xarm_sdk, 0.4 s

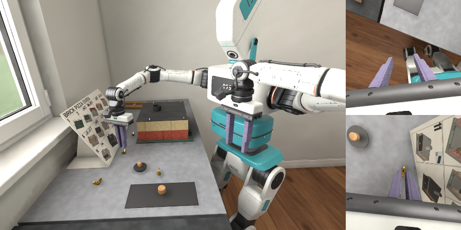R 570 -249 52, 0 0 -100, 63 -78 1, 11. L 273 184 170, 0 0 -100, 0 -100 0, 59. Base. Camera 749 566 521, -46 -80 -37, -86 51 -3
right.set_servo_cartesian([570.4, -248.9, 51.8, 179.7, -0.1, 38.8])
right.set_gripper_position(74)
left.set_servo_cartesian([272.8, 183.5, 170.1, -179.8, 0.3, -0.2])
left.set_gripper_position(389)
base.move(0.0, 0.0, 0.0)

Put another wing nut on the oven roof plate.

right.set_servo_cartesian([570.4, -249.9, 21.3, 179.9, -0.2, 38.8])
left.set_servo_cartesian([272.8, 183.6, 170.3, -179.8, 0.2, -0.2])
base.move(0.1, 0.1, 0.0)
